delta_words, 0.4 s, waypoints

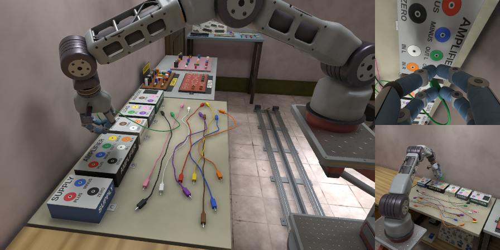R -258 378 654, -5 92 38, -99 1 -14, 0, tips 18 -8 146, 18 5 147, -18 10 148, -18 -6 147. Base. Camera 514, 1 49 87, 100 -2 0

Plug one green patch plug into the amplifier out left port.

R right 66 up 7 near 13 tipnear 20 cw 13 tipleft 10t500502498i500495498m500492497r500507497 B500500500
